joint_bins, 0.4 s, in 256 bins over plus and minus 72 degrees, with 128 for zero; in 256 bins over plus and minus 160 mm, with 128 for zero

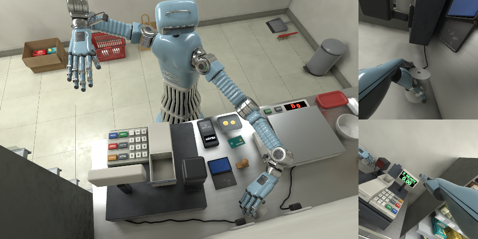R joints 108 76 -42 97 -77 77 -162, 516 -103 417, 11 9 -99, 77 62 14, 54, tips 57 141 60, 29 204 87, 5 218 91, -20 206 87, -45 176 77. L joints 30 73 23 43 88 -64 -98, 549 708 80, 33 56 -76, -86 51 0, 66, tips 17 -50 128, 25 -132 127, 6 -133 127, -12 -130 122, -28 -131 106. Torso joints 332. Camera 830 486 1055, -42 -25 -87, -52 85 1

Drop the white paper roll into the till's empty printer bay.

128 128 128 128 128 128 128 127 128 128 128 128 128 128 128 128 128 128 128 128 128 128 128 115 142 126 160 123 131 173 121 128 128 128 128 128 128 128 128 128 128 128 128 128 128 128 128
